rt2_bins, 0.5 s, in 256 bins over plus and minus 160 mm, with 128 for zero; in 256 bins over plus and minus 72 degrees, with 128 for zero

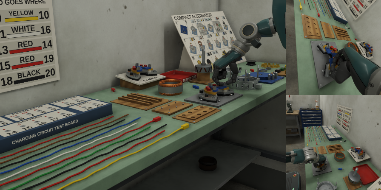R 466 -342 38, -1 0 -100, 68 74 -1, 1, tips 18 34 106, 19 57 108, 6 44 67, -10 40 60, -21 39 54. Base. Camera -178 815 368, 66 -71 -27, -74 -67 -4

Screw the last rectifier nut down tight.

0 128 127 128 128 128 70 255 128 128 128 128 128 128 128 128 126 128 128 127 127 129 126 128 128 128
